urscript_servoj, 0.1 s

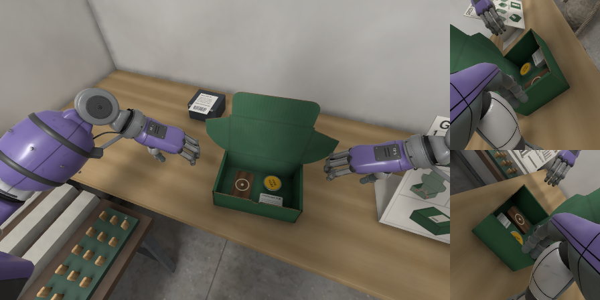R joints 52 44 -24 94 86 -81 -77, 489 -206 138, 24 7 -97, -9 99 5, 67, tips 15 6 124, 21 87 125, 4 88 126, -12 88 122. L joints 36 50 -13 110 81 -74 -62, 442 222 138, 24 -2 -97, -14 99 -5, 68, tips 15 -5 124, 21 -88 125, 4 -88 125, -13 -89 121. Torso joints 466. Base. Camera 145 18 570, 63 16 -76, 24 -97 0
servoj([0.9139, 0.7665, -0.4175, 1.6372, 1.5058, -1.4215, -1.3374]) # right
rq_move(78) # right
set_thumb([0.015, 0.006, 0.124]) # right
set_index([0.021, 0.087, 0.125]) # right
set_middle([0.004, 0.088, 0.126]) # right
set_ring([-0.012, 0.088, 0.122]) # right
servoj([0.6216, 0.8691, -0.2211, 1.9241, 1.4191, -1.2968, -1.0739]) # left
rq_move(74) # left
set_thumb([0.015, -0.005, 0.124]) # left
set_index([0.021, -0.088, 0.125]) # left
set_middle([0.004, -0.088, 0.125]) # left
set_ring([-0.013, -0.089, 0.121]) # left
set_torso([0.466])
set_base([0.000, 0.000, 0.0000])

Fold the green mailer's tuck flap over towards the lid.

servoj([0.9200, 0.7635, -0.4050, 1.6159, 1.5323, -1.4294, -1.3340]) # right
rq_move(81) # right
set_thumb([0.015, 0.007, 0.124]) # right
set_middle([0.004, 0.087, 0.126]) # right
set_ring([-0.012, 0.087, 0.122]) # right
servoj([0.6477, 0.8597, -0.2221, 1.8912, 1.4510, -1.3137, -1.0815]) # left
rq_move(76) # left
set_thumb([0.015, -0.006, 0.124]) # left
set_index([0.021, -0.087, 0.125]) # left
set_middle([0.004, -0.087, 0.125]) # left
set_base([0.000, 0.000, 0.0002])
